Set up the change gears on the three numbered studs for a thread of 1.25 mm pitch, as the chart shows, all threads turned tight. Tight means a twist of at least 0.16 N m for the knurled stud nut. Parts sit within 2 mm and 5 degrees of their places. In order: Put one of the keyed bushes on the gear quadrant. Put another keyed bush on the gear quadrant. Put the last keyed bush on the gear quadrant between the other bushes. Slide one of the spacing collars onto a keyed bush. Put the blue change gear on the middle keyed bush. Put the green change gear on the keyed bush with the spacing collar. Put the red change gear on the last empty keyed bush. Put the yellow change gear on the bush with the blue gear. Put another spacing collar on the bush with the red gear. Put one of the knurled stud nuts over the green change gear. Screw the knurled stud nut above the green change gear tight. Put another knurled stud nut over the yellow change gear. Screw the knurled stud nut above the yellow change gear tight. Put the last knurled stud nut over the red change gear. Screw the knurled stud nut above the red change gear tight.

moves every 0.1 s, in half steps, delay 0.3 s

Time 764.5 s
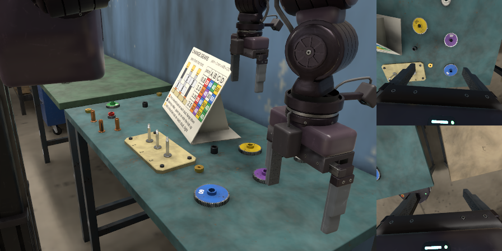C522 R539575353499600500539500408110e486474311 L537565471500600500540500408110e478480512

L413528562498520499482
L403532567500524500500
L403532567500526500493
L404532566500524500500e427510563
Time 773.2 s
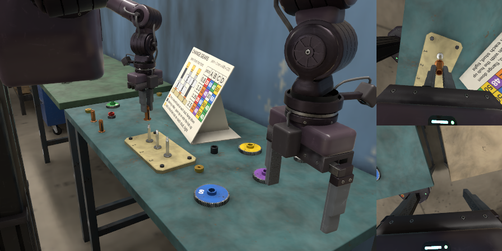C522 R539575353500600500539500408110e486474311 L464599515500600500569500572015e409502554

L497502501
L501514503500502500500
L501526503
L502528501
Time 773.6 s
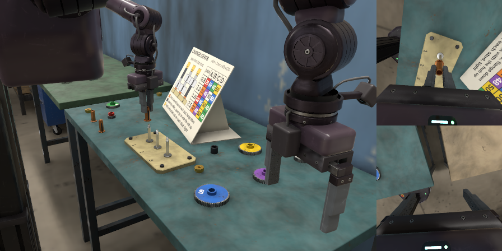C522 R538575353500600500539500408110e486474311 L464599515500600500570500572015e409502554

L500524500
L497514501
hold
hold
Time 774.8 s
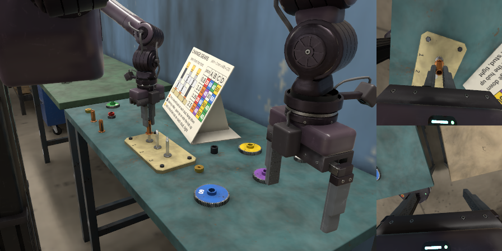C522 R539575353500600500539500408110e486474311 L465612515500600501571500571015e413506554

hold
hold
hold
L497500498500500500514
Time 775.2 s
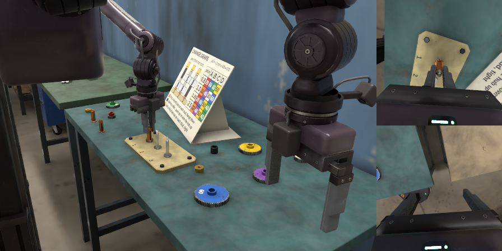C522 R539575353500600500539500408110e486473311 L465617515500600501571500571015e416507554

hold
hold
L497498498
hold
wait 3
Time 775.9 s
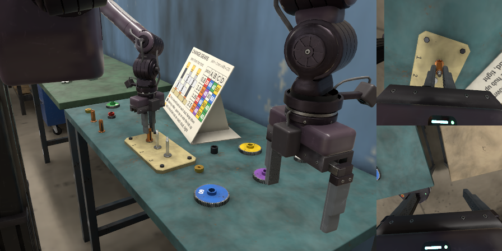C522 R539575353500600500539500408110e486473311 L465618515500600501571500571022e416507554

hold
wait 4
L496500502
hold
L497500501
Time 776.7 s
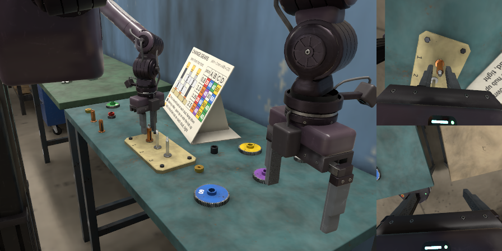C522 R538575353500600500539500408110e486473311 L465617515500600501571500571029e416507554

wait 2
L498476499
L495450501
L475436515500498500500
L448436527500498500503
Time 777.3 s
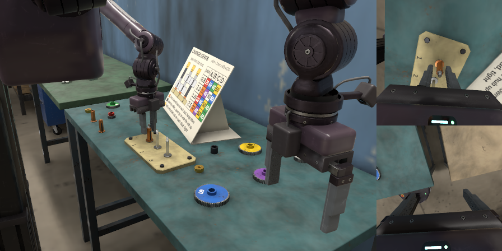C522 R539575353500600500539500408110e486473311 L465618515500600501571500571029e416507554

L423460542500498500500
L404488554500496500504
L397500557500496500500
L397502557500496500500e373492435
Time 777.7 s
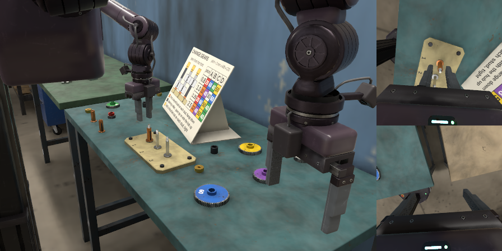C522 R539575353499600500539500408110e486473311 L460605518500600501570499571029e403503554

L399500558499496502500e388496427
L403502556500496500503e406492424
L408512552e431484437
L417524543500498500500e455488454
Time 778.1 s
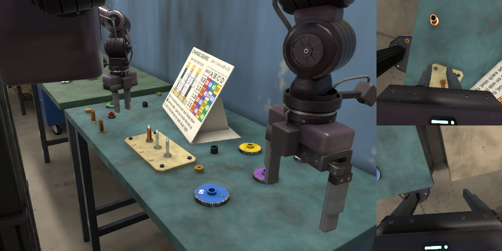C522 R538575353500600500539500408110e486474311 L438603531500600501568499573033e373500543

L450534528e483500482
L478536513
L495522504502500501500
L498506499
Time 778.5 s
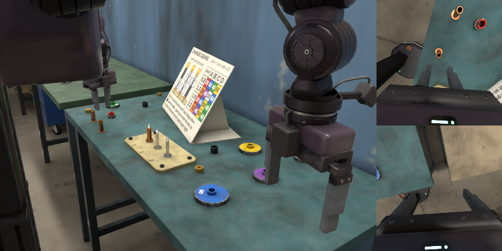C522 R538575353500600500539500408110e486474311 L418606543501600500566500575036e356498528

hold
L497498498500498500500
hold
hold
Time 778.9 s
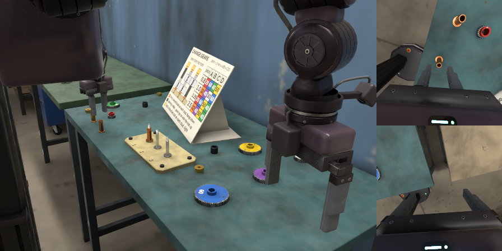C522 R539575353499600500539500408110e486474311 L416612544500600500566500575036e357499529

hold
hold
hold
L501498498
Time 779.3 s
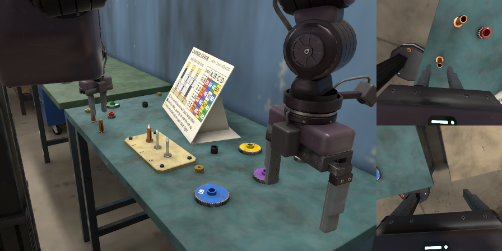C522 R538575353500600500539500408110e486474311 L415611544500600500566500575036e357498529

hold
hold
L498500499
hold
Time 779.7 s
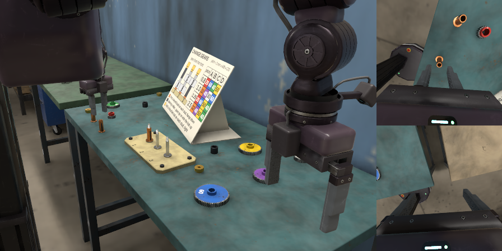C522 R538575353500600500539500408110e486474311 L416611544500600500566500575036e357499529

L498508499
L498520499500496500500e518492520
L500530500e529486529
L500534500500498500500e532490531
L498532499e530494528
L498528499e526498523
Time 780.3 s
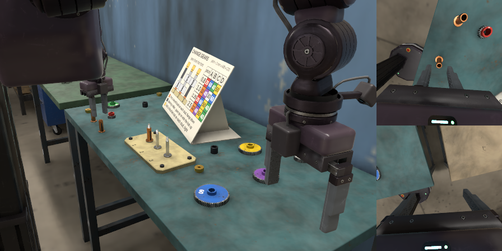C522 R538575353500600500539500408110e486474311 L416613544500600500565500576036e359498531

L497520498e518500516
hold
hold
hold
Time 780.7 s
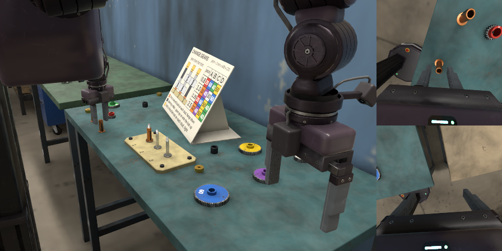C522 R539575353500600500539500408110e486474311 L416621544499600500564500577036e366496538

L500498500500500500464
hold
L498500499
hold
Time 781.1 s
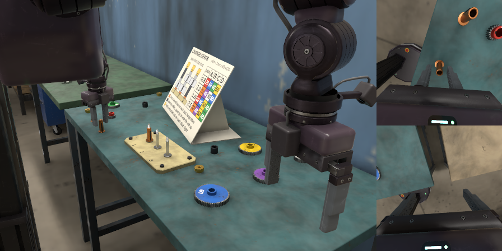C522 R538575353500600500539500408110e486474311 L416622544500600500564500577036e367496538

hold
hold
hold
hold
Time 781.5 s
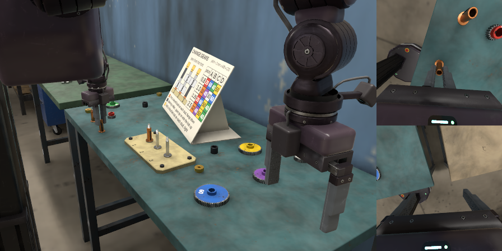C522 R538575353500600500539500408110e486474311 L416622544500600500564500577015e367496538

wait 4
L497472498
L499442497
L504412493
L513394487e459484456
L541410464500498500500e483502482
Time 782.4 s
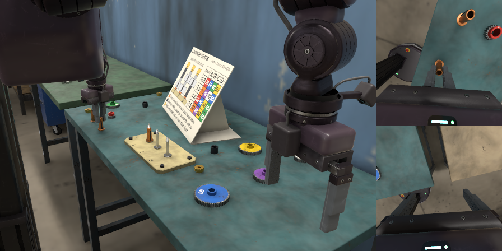C522 R539575353500600500539500408110e486474311 L416618544500600500564500577015e365495537

L569440441500496500500
L588470429
L596490423500498500500
L597500421500496500500
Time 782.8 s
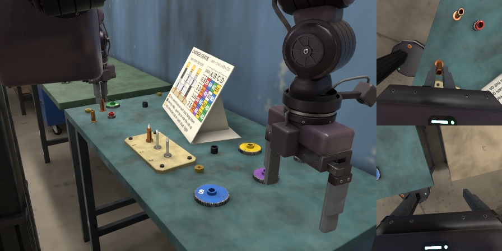C522 R538575353500600500539500408110e486474311 L422598538500600501563499578015e357493529

L594500419498496499500
L594498419498496499500
L595498417e666536543
L595498417500496500500e674528522
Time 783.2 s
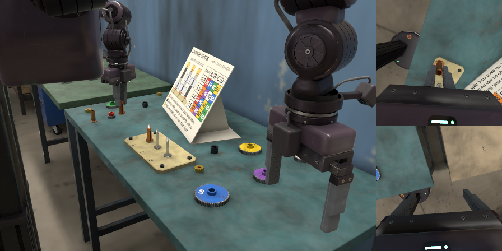C522 R539575353499600500539500408110e486474311 L444596521500600501561500579015e377499545

L595498417e675506501
L593500421498498499500e670476479
L586500428499496497500e650458465
L559508449e605466466
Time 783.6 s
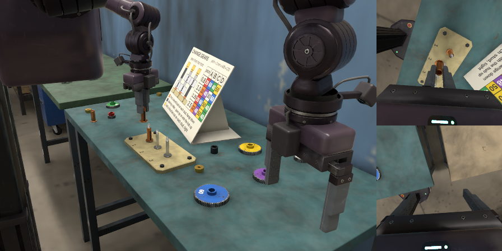C522 R538575353500600500539500408110e486474311 L465596503499600500559500581015e413506554

L529518471
L509514489
hold
hold
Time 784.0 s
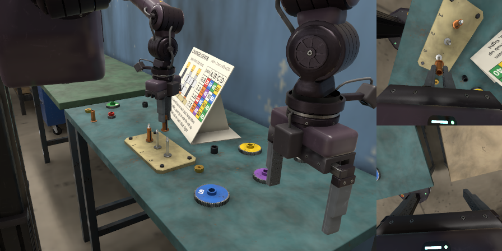C522 R539576352499600500539500408110e486474311 L482598489500600500558500582015e445500548

L498500499500500500500
hold
L498500499
L496512502500502500500
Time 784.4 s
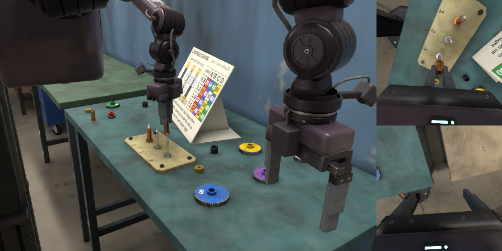C522 R538575353500600500539500408110e486474311 L482599488500600500557500582015e447501546

L496526502
L496530502
L498526503
L497516501
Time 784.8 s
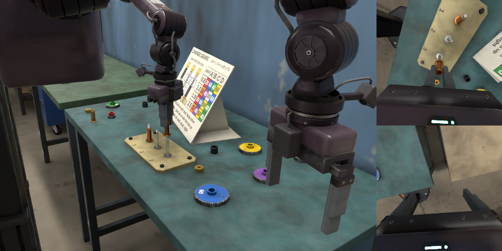C522 R539575353499600500539500408110e486474311 L482601488500600500558500581015e448501546

hold
hold
hold
hold
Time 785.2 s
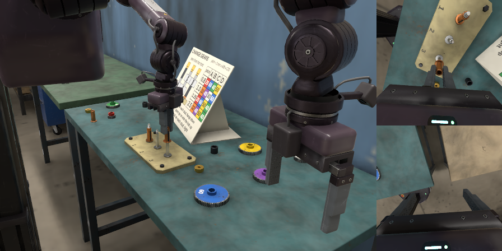C522 R539575353500600500539500408110e486474311 L482606488500600500558500581015e449504546

L497514501
L497528501
L498534499
L497536501
L496534500
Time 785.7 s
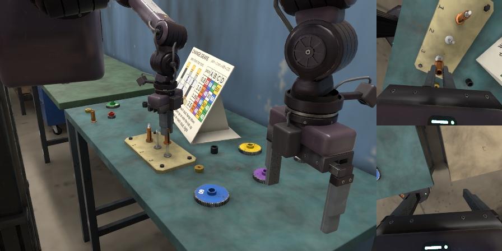C522 R539575353500600500539500408110e486474311 L482608488500600500558500581015e449505545

L497528501
L497516501
hold
hold
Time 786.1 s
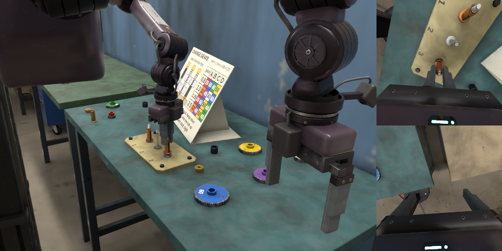C522 R539575353500600500539500408110e486474311 L482616488500600500558500581015e450510544

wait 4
L495500501500500500514
hold
hold
hold
L497498501
hold
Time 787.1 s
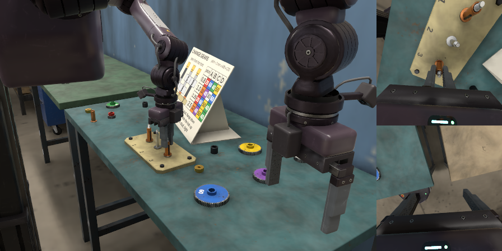C522 R539575353500600500539500408110e486474311 L482617488500600500558500581015e450511544

hold
hold
L499476502
L495450504500498500500
L480436518500478500500e471464517
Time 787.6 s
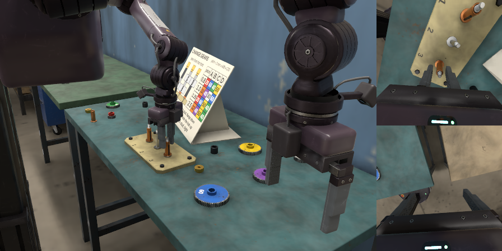C522 R539575353500600500539500408110e486474311 L482617488500600500558500581029e450511544

L461438537500456500500e441466527
L443462555500438500500e413478536
L432488566500422500500
L427500570500416500500
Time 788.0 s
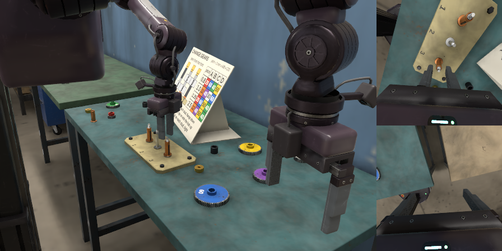C522 R539575353499600500539500408110e486473311 L480608490500600500552500585029e446506547

L427502570500416500503
L428500569502416501500
L428500569502416501500
L429500567500418500500
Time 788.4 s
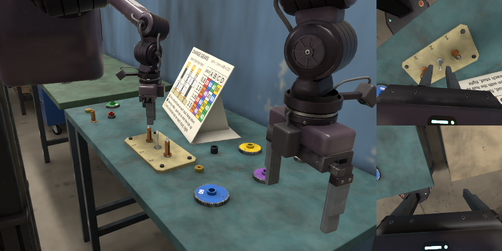C522 R538575353500600500539500408110e486473311 L467603504500600500499500600029e422503554

L428500569500418500500
L430500570500418500500
L431500568500416500500e406496450
L431500568500416500500e415500448
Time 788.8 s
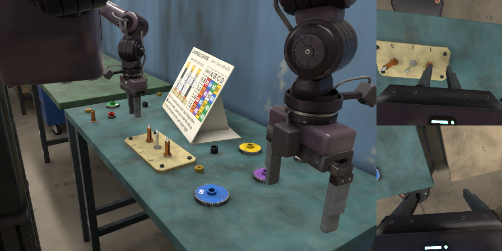C522 R538575353500600500539500408110e486474311 L452603519500600500438500579032e393502552

L431500568500418500503e426500448
L428500569502418501500e439500451
L428500569502416501500e451502454
L429500567500416500500e464504459
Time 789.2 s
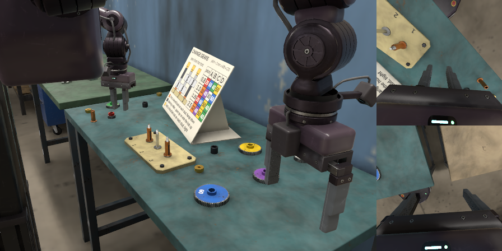C522 R538575353500600500539500408110e486474311 L436603535500600500403500525032e370501541

L431498568500418500500e468506464
L430498570500418500500e475506471
L431502568500418500500e485510479
L434512563500422500500e493512489
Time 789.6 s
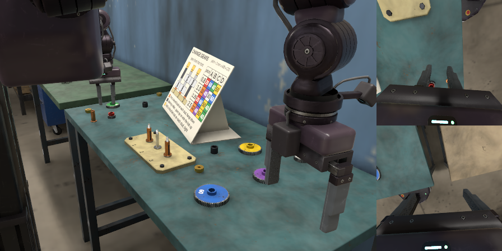C522 R538575353500600500539500408110e486474311 L421604550500600500408500461035e358501530

L443522555500432500500e498510496
L462532535502456501500e504508505
L484536514502482501500e508508510
L496522502
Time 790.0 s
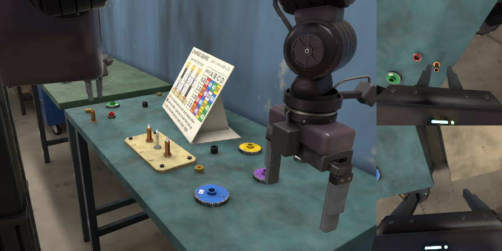C522 R538575353500600500539500408110e486474311 L406605566501600499449500414035e354503525

L498506499500500500500
hold
hold
hold
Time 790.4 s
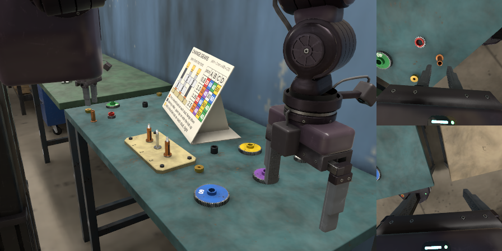C522 R538575353500600500539500408110e486474311 L401611571500600500468500405035e355505526

hold
L502498497
hold
hold
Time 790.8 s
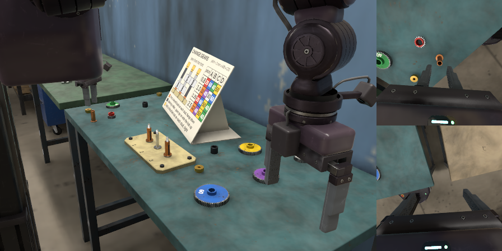C522 R538575353500600500539500408110e486474311 L401611571500600500468500405035e355505526

hold
L499514497
L499528497
L499534497
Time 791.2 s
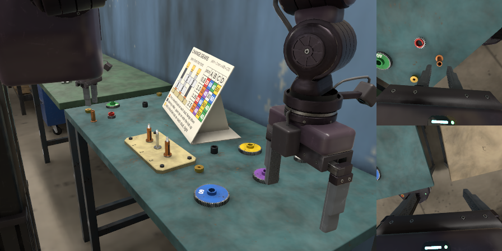C522 R538575353500600500539500408110e486474311 L401611571500600500468500405035e355505527

L499534497
L498530499
L498522499e508510507
L498512499
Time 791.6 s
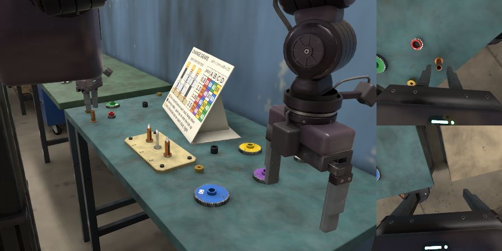C522 R538575353500600500539500408110e486474311 L401618570500600499468499405035e357506529

hold
hold
L499498497500500500465
hold
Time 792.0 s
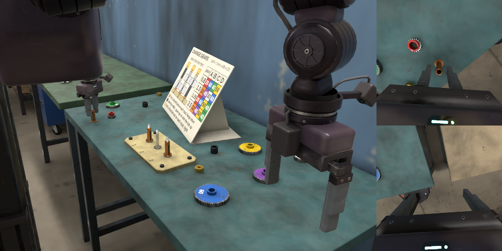C522 R538575353500600500539500408110e486474311 L401622570500600499468500405035e359507530

hold
hold
hold
hold
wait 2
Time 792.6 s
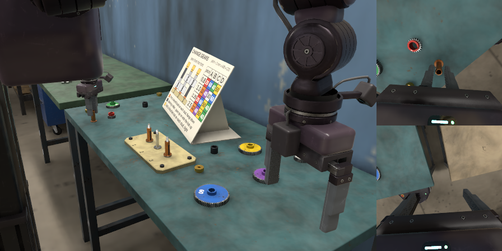C522 R538575353500600500539500408110e486474311 L402622570500600499468499405017e359507530

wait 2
L498472499
L498444499
L500414496500504500500e474488470
L508396491500512500500e475484471
L524408472500538500500e488466488
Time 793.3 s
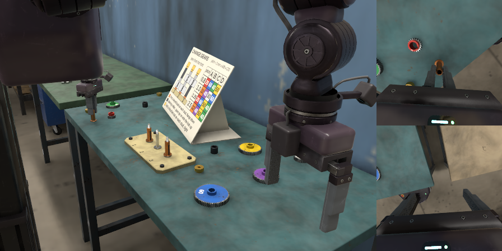C522 R538575353500600500539500408110e486474311 L402620570500600500468500405015e358507529

Re500500500 L543434456499566502500e503448507
L555468449499582502500e515454521
L558492446500586500500e520474524
L557500445500588500500e520490524
